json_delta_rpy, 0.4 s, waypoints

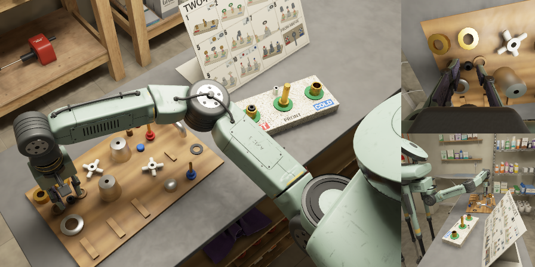R 747 291 45, 0 0 -100, -26 -96 0, 36. Base. Camera 172 435 943, 40 -44 -80, -75 -66 -1

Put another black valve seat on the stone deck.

{"arm": {"position": {"x": -0.1, "y": -0.7, "z": -11.2}, "rotation": {"roll": 0.1, "pitch": -0.1, "yaw": 0.1}, "grip": 0.10}, "base": {"forward": 0.0, "left": -0.1, "turn_left": 0.0}}
